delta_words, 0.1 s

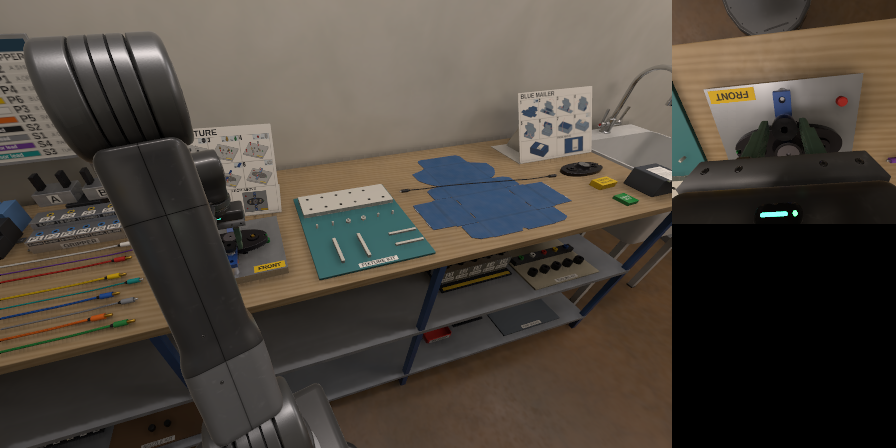R -281 531 558, 0 100 0, -96 0 -28, 43. Camera 627, 0 63 77, 100 0 0

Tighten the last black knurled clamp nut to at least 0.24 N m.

R left 1 down 1 tipaway 0 close 16
